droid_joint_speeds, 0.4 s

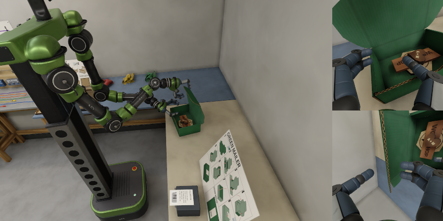R joints -32 15 98 -46 -39 -138, 677 44 270, 69 6 -73, -72 -6 -69, 51, tips 0 -36 130, 12 32 131, -12 32 131. L joints -3 -5 84 71 -46 -1, 616 109 94, 97 -14 -21, -21 -93 -32, 64, tips 0 41 140, 12 -40 141, -12 -40 141. Torso joints 749. Base. Camera 458 -985 992, 5 77 -63, 99 -14 -10

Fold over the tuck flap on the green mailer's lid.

[0.14, 0.50, -0.32, 0.56, -0.53, -0.46, 0.51, 0.000, -0.016, 0.028, 0.000, 0.013, 0.028, 0.000, 0.017, 0.027, 0.00, 0.00, 0.01, 0.00, 0.00, 0.00, 0.48, 0.000, 0.000, 0.000, 0.000, 0.000, 0.000, 0.000, 0.000, 0.000, 0.000, 0.000, 0.000, 0.000]
